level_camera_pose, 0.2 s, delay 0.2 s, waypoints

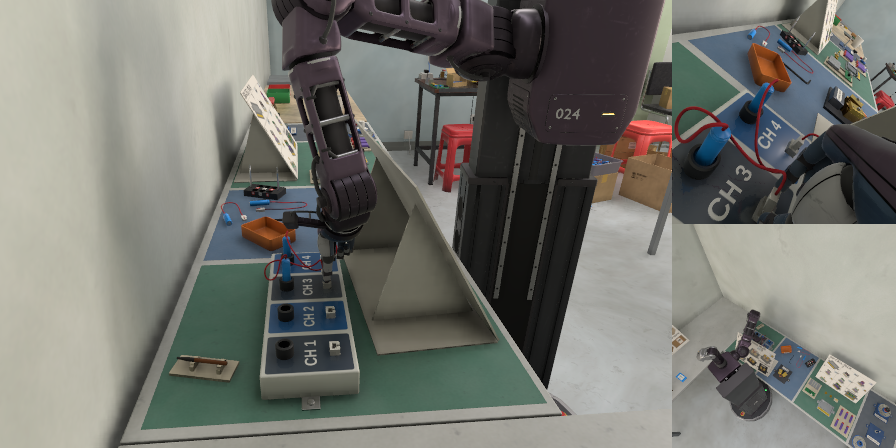R -18 396 683, -8 100 -1, -8 0 100, 11, tips 13 23 104, 12 56 105, 5 36 62, -8 33 56, -18 33 50. Base. Camera 460, 0 41 91, 100 0 0
R495599421492600499492500600011t500500500i500500500m500500500r500500500l500500500 B500500500

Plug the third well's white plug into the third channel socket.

R495599421492600499492500600001t500507500i501492500l500500499
